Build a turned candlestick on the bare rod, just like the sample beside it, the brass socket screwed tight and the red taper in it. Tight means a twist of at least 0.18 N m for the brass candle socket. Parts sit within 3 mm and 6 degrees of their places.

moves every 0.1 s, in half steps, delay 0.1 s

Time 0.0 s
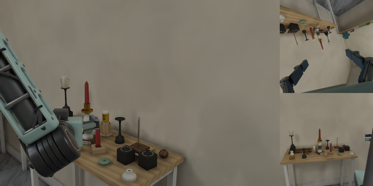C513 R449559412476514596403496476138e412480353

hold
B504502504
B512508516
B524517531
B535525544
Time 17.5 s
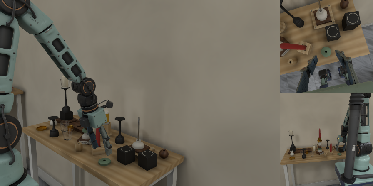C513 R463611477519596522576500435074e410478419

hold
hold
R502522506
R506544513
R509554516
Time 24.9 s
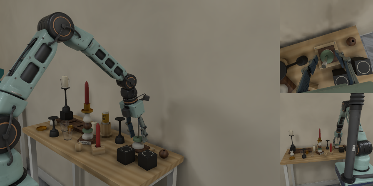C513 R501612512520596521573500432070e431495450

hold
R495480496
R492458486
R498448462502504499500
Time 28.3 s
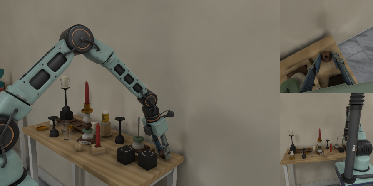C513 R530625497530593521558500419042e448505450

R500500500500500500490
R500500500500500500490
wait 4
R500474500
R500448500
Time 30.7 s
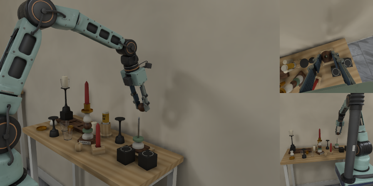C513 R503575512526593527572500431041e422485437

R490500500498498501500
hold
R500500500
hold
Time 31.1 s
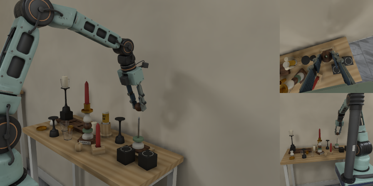C513 R500575512525593526573500432041e421485436

hold
hold
R502520499
R503538500
R503538500
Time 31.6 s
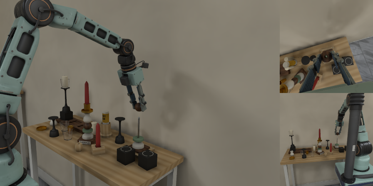C513 R501576512525593527573500432041e421485436

R500524500
R497520500
R498522501
R500526500
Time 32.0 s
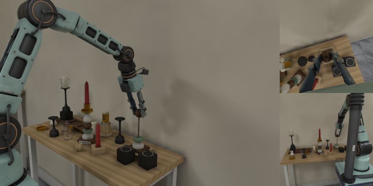C513 R501583512525593527573500432041e423486438

R502532499
R500550500
R500564500
R502568499
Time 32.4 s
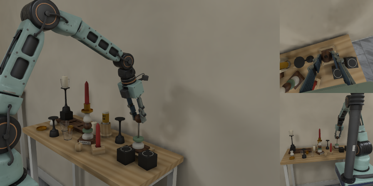C513 R501590512525593526573500432041e424487440

R500566497
R499552498
R500536500
R500524500
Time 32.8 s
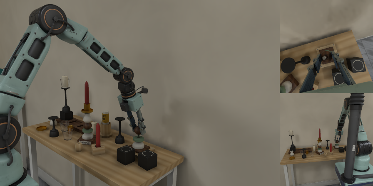C513 R501604512525593526573500432041e428491444

R500520500500500500520
R500512500
hold
hold
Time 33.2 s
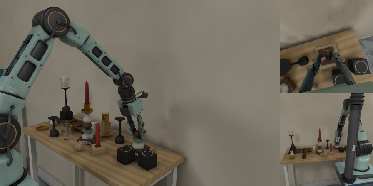C513 R501609512525593526573500432051e430492446

hold
hold
R493472493
R487444485
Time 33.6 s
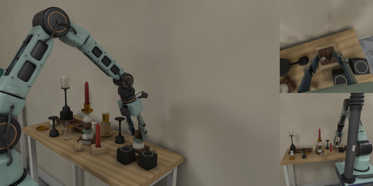C513 R501608512525593526573500432061e430492446

R486416483
R490412490
R494438495
hold
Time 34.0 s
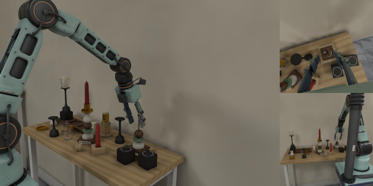C513 R498591509525593527573500432061e423486438

R501500502500498500503e510498490
R494472502e501492477
R483428500
R450422506500498500500
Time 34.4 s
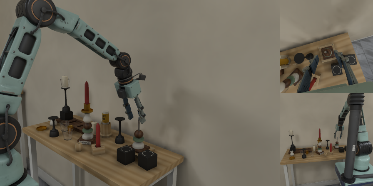C513 R497586509525593527574500432064e423484435

R420444508500496500500
R401472509500494500500
R394488509500494500500
R391500508500494500500
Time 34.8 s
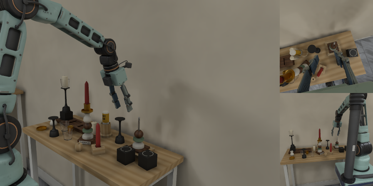C513 R480575510524593528576500435064e413480426

R390506511500494500500
R390508511500494500500
R392508510500494500500
R394508509
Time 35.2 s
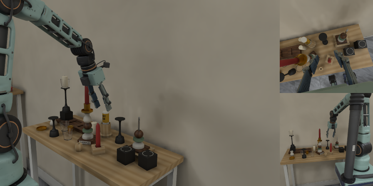C513 R456576512524592530579500438064e406478418

R394508513501494502500
R393510522
R395512528500494500500
R399516537500494500500
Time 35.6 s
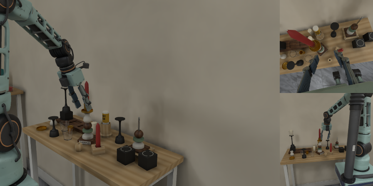C513 R433578516523592531581500441064e403477414

R403516546501494502500
R412516555501494502500
R414520565500494500500
R423522574500494500500
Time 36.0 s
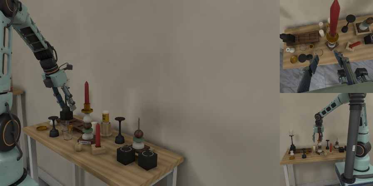C513 R412581526522592532583500444064e401478422

R429522580501494502500
R434522583503494500500
R435522585503494500500
R435522585503494500500
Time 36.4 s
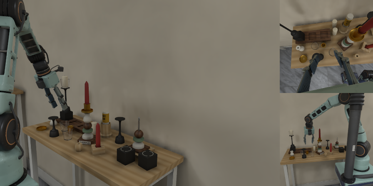C513 R396586543521592533585499448064e398484440

R436522587503494500500
R436524587503494500500
R438524585503494500500
R437526584503492500500
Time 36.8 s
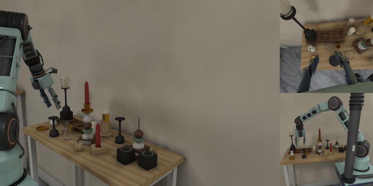C513 R382591562519592534587500451064e393494457

R438532583502492499500
R450550572
R471570552503498500500
R491572536
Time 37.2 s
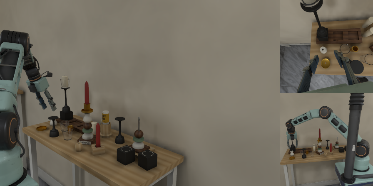C513 R370601578519592534589499454064e386509473

R504560524
R506536513
hold
R501502502
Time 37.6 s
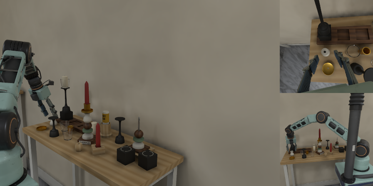C513 R371612582518592535589500454064e384518479

hold
hold
hold
R501522504
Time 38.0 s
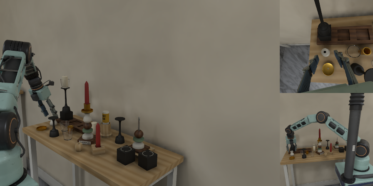C513 R371612582518592536589500455064e385518479

R501544512
R502556516
R504550517
R505538514
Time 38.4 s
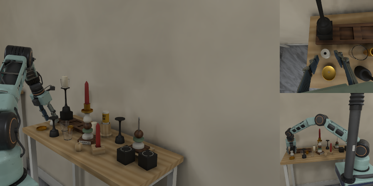C513 R371620585518592535589500454064e384523482

R507528510
R505512507
hold
hold
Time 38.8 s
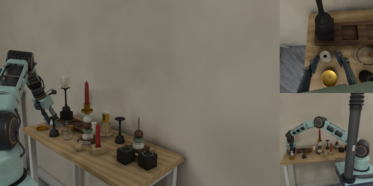C513 R372625587518592535589500454064e384527484

R499500498500500500460
R500500500500500500460
R500500500500500500460
R500500500500500500460
R500500500500500500460
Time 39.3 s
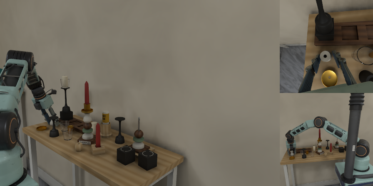C513 R372625587518592536589500454044e384527484

R500500500500500500490
R500500500500500500490
R500500500500500500490
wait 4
R500474500
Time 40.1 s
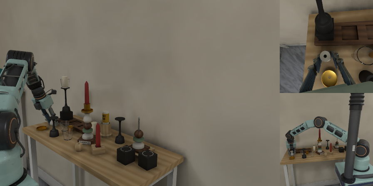C513 R372625587518592536589500454040e384527484

R502446499
R509424496
R523422494500500500500
R550428487500502500500
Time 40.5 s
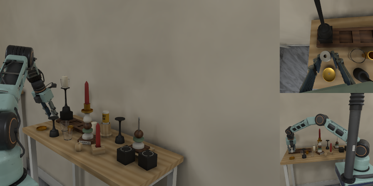C513 R373613586518592536589500455040e385523482

R574438480500504500500
R586446476500506500500
R585446475500506500500e548454471
R588446475497506500500
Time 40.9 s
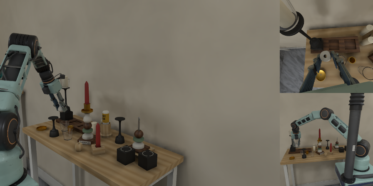C513 R389600582519591536588501452040e392511475

R590448476497506500500
R589448474
R589446474500504500500
R590446476500506500500
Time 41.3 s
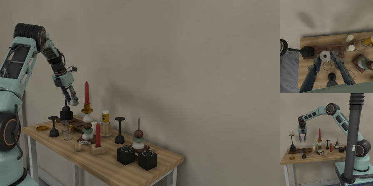C513 R408588577520592535586500449040e402503469

R589448474499506498500
R588448472499506498500
R587448471500506500500
R587452468500506500500
